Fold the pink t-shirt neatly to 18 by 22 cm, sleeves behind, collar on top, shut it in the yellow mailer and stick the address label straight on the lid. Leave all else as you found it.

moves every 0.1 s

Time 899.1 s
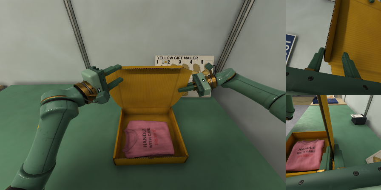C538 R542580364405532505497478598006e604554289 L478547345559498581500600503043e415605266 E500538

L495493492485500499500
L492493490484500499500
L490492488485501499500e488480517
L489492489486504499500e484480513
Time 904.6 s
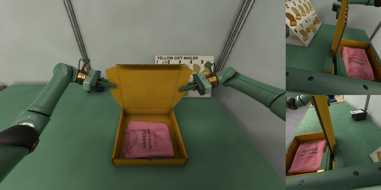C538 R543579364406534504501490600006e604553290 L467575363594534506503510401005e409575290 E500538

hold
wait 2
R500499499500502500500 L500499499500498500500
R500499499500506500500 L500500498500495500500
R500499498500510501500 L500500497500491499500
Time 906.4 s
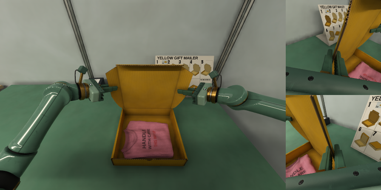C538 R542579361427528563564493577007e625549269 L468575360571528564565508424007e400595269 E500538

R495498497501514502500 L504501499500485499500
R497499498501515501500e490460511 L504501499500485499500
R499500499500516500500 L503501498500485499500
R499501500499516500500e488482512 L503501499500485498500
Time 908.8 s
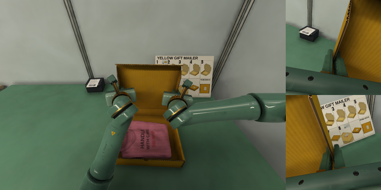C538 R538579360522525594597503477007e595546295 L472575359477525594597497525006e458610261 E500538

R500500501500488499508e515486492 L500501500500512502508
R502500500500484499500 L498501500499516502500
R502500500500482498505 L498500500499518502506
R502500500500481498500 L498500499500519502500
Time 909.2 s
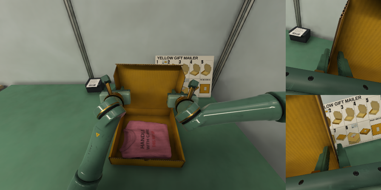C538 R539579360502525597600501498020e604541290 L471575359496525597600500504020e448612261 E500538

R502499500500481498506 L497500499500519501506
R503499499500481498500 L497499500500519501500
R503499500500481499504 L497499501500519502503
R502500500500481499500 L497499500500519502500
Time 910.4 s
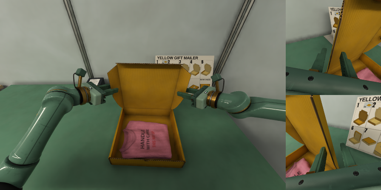C538 R544578357436527571573494568034e626539267 L466573356563528573574507434033e401599264 E500538

R519492487500489499496 L481493487500512501496
R520494492500486499500 L479494492500514501500
R521494495500486499500 L480493494500514501500
R514495496500491499500 L487495496500509500500
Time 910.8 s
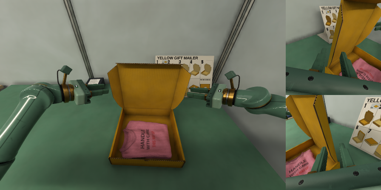C538 R553575353424529559559492580030e631546259 L457571352575529560561508421033e390591262 E500538

R504497498500496500500 L495498498
hold
hold
R500499500
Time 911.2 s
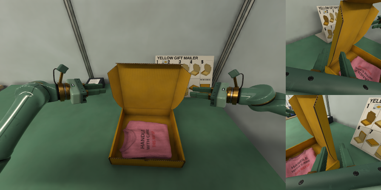C538 R554575353422529556556492582030e631547258 L456570352576529558558508419029e389591262 E500538

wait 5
R499500499
hold
hold
hold
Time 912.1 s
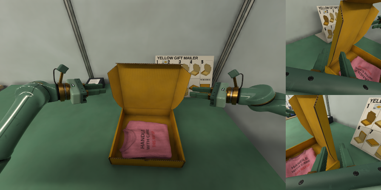C538 R554575353422529556556492582030e631547259 L456570352576529558558508419029e389591262 E500538

R501497499499497499497 L498498499499504501500
R503494498499493498494 L497497498498508502495
R503491497498490497500 L495496498497512504500
R503489497497488496496 L495496499497515504496
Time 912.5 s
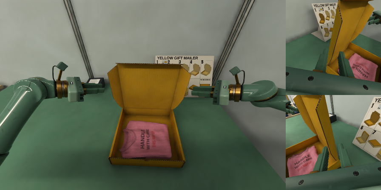C538 R555573352419532549549492587024e630546260 L455570352581532549549507413024e388587265 E500538

R503489497496486496500 L495495500497516504500
R502490497496486496497 L496495500497516504496
R501492497496486496500 L498496501497517504500
R501493497497486496496 L499497502496517504497
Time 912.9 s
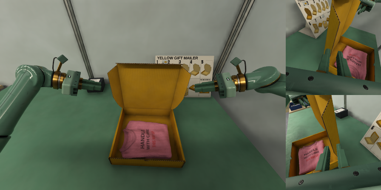C538 R556569351413539530530495595017e627543266 L453568352588539527527506404016e389579274 E500538

R501494498497486496500 L499497504496516504500
R500495498496486496496 L499497505497516504495
R500495499496487496500 L500497507497515504500
R498496502497489497492 L501497509497513504493
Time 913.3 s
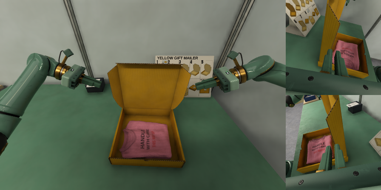C538 R556567350411545510510499599008e622541274 L453567354589545503503501400007e396569285 E500538

R491498512498493498500 L509498515498508503500
R484499520 L518499520
R481499517 L520499515
R484499508 L517499506
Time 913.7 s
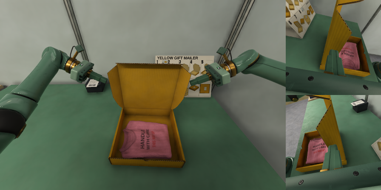C538 R551566357412547503504501600000e613540283 L459566361588547495495499400000e406561294 E500538

R490499501 L510499501
hold
hold
hold
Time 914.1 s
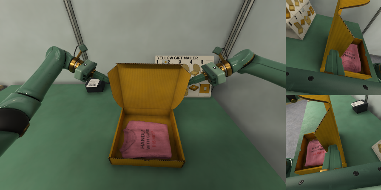C538 R548566357412547503504500600000e612540284 L462566361588547496496499400000e407562294 E500538

hold
R498499499 L502499499
R496499499 L505500499
R494499499 L506500498
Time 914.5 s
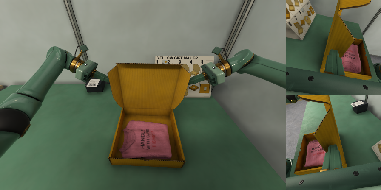C538 R547566357412547503504500600000e612540284 L463566361588547496496499400000e407562294 E500538

R494499499 L506499498
R494499499 L505499498
R494499498 L505500498
R494500497 L505500497
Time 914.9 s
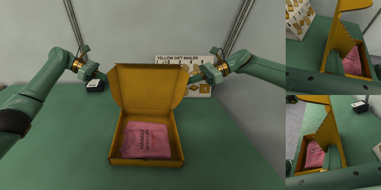C538 R545566357412547503504500600000e612540284 L465566361588547496496499400000e408563294 E500538

R494500497 L505499496
R494500496 L505499496
R495500496 L505500496
R495500496 L506500495
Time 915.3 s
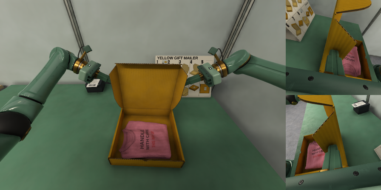C538 R543566355412547503504500600000e612540284 L467567359588547496496500400000e407564294 E500538

R494500497 L506500496
R494500497 L506499497
R494500497 L506500497
R494500497 L507500497
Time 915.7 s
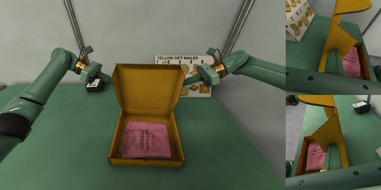C538 R541566354412547503504500600000e613540283 L469567358588547496496500400000e407565293 E500538

R493500498 L507500497
R494499498 L507499497
R495499498
hold
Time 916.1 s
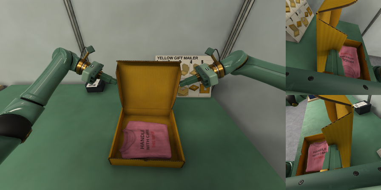C538 R539566354412547503504500600000e613540283 L471566357588547496496500400000e407566293 E500538

L502500499
R499500500
R499500499 L501500498
R498501496500503500500 L500501495500498500500
R497502493500505500500 L500502492500495500500
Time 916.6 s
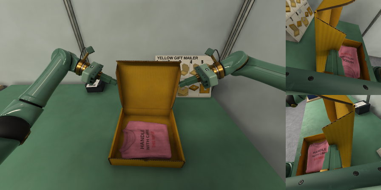C538 R538567353412547506507500600000e614540282 L470567356588547498498499400000e406567292 E500538

R496502489500506500500 L500502489500493500500
R497502487501507500500 L500502487500493500500
R498502485501507500500 L500503485500493500500
R499503484500507501500 L501504484500493500500
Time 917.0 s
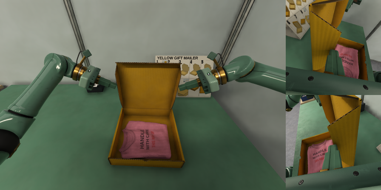C538 R538568348413547515517500599000e620541276 L470568351588547508509500400000e400573286 E500538

R498504483500505501500e512499485 L501504483500495500500
R499505482500503500500e511497485 L500505482500497500500
R499506482 L500506481500498499500
R499507482 L501507481
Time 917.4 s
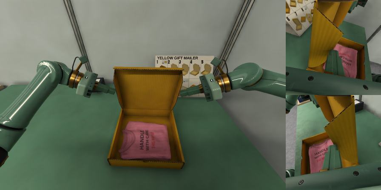C538 R537570341414547519521500598000e625540270 L470571343587547513515500401000e394578279 E500538

R499507483 L501507481500500500500
R499507483 L501507482
R499508483499499500500 L501508482
R499509483 L501509482
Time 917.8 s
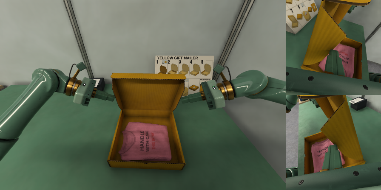C538 R537574334414547518521500598000e628542265 L470574336587547513515500401000e390581274 E500538

R499509484500499500500 L501510483500500500500
R500510484 L501510483
R500510484500499500500 L501511483
R500510485 L501511484
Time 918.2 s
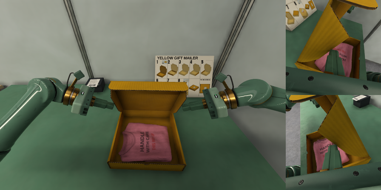C538 R538578327414547518520500598000e630543261 L470578329587547514515500401000e387584267 E500538

R499511485500499500500 L501512485
R499512486500499500500 L501512485500500500500
R500512486 L501512485
R500512486 L501512485
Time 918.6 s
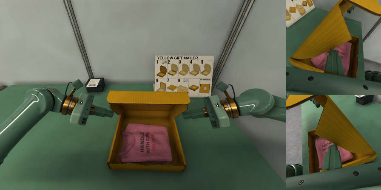C538 R538583321413547517519500598000e632545257 L470583323587547514516500401000e385586261 E500538

R500511488500499500500 L502512486499500500500
R500511489 L502512488
R501510491 L500510490
R500507493 L500507492
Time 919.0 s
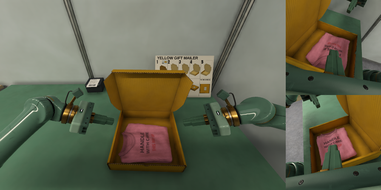C538 R538588317413547517519500598000e633546254 L471588318587547514516499401000e383588256 E500538

R500504496 L500504496
hold
hold
hold
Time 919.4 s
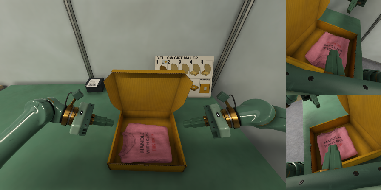C538 R538588317413547516519500598000e633547254 L471589317587547514516499401000e383589255 E500538

R508497502500499501510 L490497503501500500510
R518495505501498501508 L480495508502501499508
R526492509502498502500 L472492512502502498500
R529490512503498503504 L469490515502503497504
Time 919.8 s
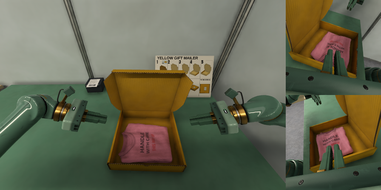C538 R546586320412544515516498599007e634547252 L462586321588545513514502401007e381587254 E500538

R528489515503498503500 L469488518503503497500
R525488516503498502505 L473487519503503497504
R520486516503497503500 L478485519502503497500
R516485517502497503504 L482485519502503497505
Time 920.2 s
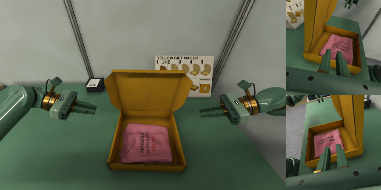C538 R556580326409540514513495599019e634547252 L451581330591540511510505401019e380583258 E500538

R512485518502498503500e496495511 L487484519503502497500
R508484519503498503506 L492483520503502497506
R503481519504497503500 L497482520504503496500
R499480520504496504508 L501480521504504495508
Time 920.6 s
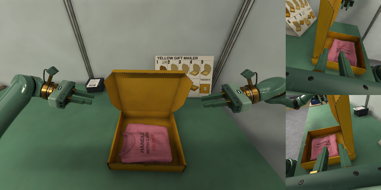C538 R559573335407535512509491599033e631546258 L448574338593535508505509401033e383580266 E500538

R495478522505496505500 L505477522505505495500
R492476523506495506505 L509476522505506495505
R489479523505494505500 L512479522505507495500
R487485523504492504500 L515485521504508496500
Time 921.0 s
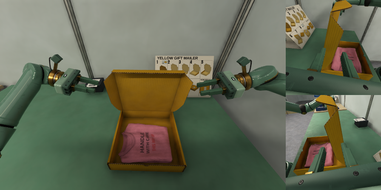C538 R555564344404527506501484599038e625546269 L452565348596527501496516401038e391576278 E500538

R482491521502490501500 L519491519502510499500
R479495517501489499500 L522496515501511501500
R480498510501493499500 L520498509500507501500
R484500503 L516499503500503501500
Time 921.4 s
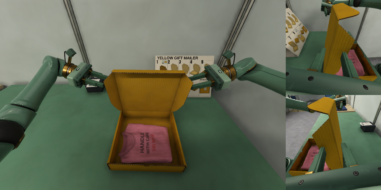C538 R547563350404527494489483598038e614545282 L461563353595527488483517403038e403569289 E500538

R491499499500500500500 L509499499
hold
hold
hold
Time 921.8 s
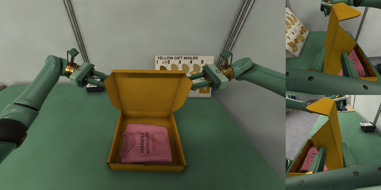C538 R546563351404527494489483598038e614545282 L462563353595528488483517403038e404569290 E500538

R497500499500498499500 L503499499500501500500
R494500499500496499500 L506499498500503500500
R492500499500496499500 L507500498500504501500
R493499498500496499500 L507500498500504501500
